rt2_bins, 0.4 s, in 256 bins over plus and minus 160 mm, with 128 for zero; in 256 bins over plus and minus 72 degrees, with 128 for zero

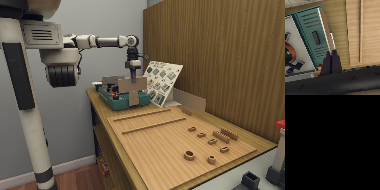R 625 86 1031, 1 -1 -100, -11 -99 1, 2. Base. Camera 139 -685 1217, 56 78 -29, 81 -58 1

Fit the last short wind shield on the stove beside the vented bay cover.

0 128 128 124 128 128 128 254 128 128 128
